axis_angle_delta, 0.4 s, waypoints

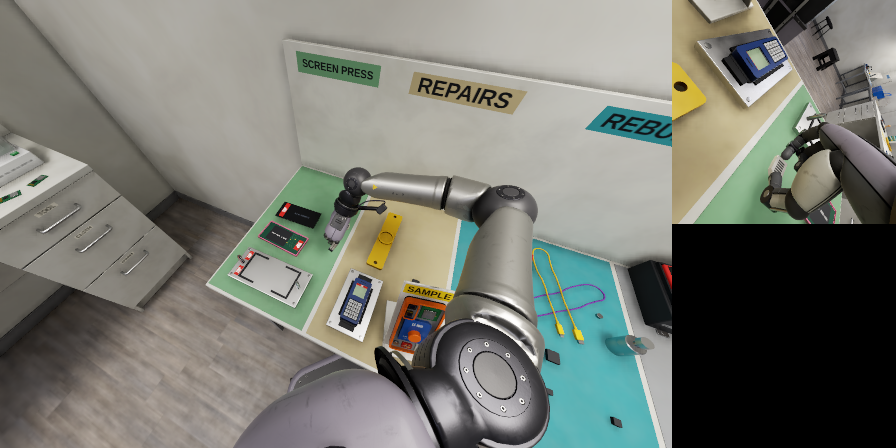R 438 -150 52, 22 0 -97, -63 76 -14, 11, tips 15 23 91, 15 55 92, 6 37 55, -8 35 49. Base. Head -21 55. Camera 118 -28 626, 54 -20 -82, -35 -94 0

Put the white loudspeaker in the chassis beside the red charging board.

position: 4.8 0.0 1.9; rotation: 0.04 -1.00 0.00 15.6; gripper: 0.0; thumb: 0.0 0.3 -0.1; index: 0.0 -0.4 -0.1; middle: 0.0 0.0 0.0; ring: 0.0 0.0 0.1
base: 0.0 0.0 0.0
